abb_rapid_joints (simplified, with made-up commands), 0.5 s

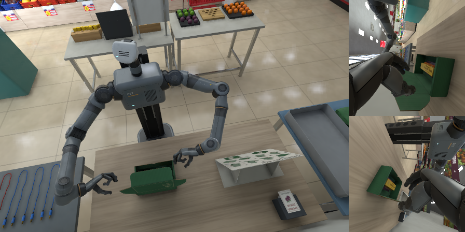R joints 34 54 -8 80 118 -106 -142, 567 -277 1014, 40 67 -63, -87 49 -3, 47, tips 17 15 124, 26 79 124, 6 79 124, -13 40 67. L joints 48 73 -67 94 -25 53 35, 540 123 984, 45 -54 -71, 58 78 -23, 46, tips 17 -15 124, 26 -78 124, 6 -78 125, -13 -40 67. Torso joints 675. Base. Camera 846 36 1975, -54 12 -83, 26 96 -4
T_ROB_R: MoveAbsJ [34.2,54.1,-8.4,80.1,118.0,-105.9,-141.6], v10, fine, tool0;
T_ROB_R: g_MoveTo 46.8;
T_ROB_R: Set_thumb [16.7,15.3,123.7];
T_ROB_R: Set_index [26.4,78.5,124.4];
T_ROB_R: Set_middle [5.6,78.7,124.2];
T_ROB_R: Set_ring [-13.1,40.3,67.2];
T_ROB_L: MoveAbsJ [47.8,73.1,-67.0,93.7,-25.3,53.1,34.9], v10, fine, tool0;
T_ROB_L: g_MoveTo 46.5;
T_ROB_L: Set_thumb [17.1,-15.4,123.6];
T_ROB_L: Set_index [26.4,-78.4,124.4];
T_ROB_L: Set_middle [5.6,-78.3,124.7];
T_ROB_L: Set_ring [-13.1,-40.1,66.8];
Set_torso [674.9];
Set_base [0.0,0.0,0.0];

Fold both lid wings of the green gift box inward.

T_ROB_R: MoveAbsJ [37.2,49.7,-11.9,76.6,114.1,-104.2,-144.2], v80, fine, tool0;
T_ROB_R: g_MoveTo 43.3;
T_ROB_R: Set_thumb [16.7,18.3,123.7];
T_ROB_R: Set_index [26.4,76.5,124.4];
T_ROB_R: Set_middle [5.6,76.7,124.2];
T_ROB_R: Set_ring [-13.1,40.3,67.5];
T_ROB_L: MoveAbsJ [58.5,61.5,-69.4,69.2,-31.3,82.0,15.7], v200, fine, tool0;
T_ROB_L: Set_thumb [17.2,-14.4,123.7];
T_ROB_L: Set_index [26.3,-78.5,124.4];
T_ROB_L: Set_middle [5.6,-78.2,124.8];
T_ROB_L: Set_ring [-13.1,-40.1,67.4];
Set_base [0.1,0.0,0.0];
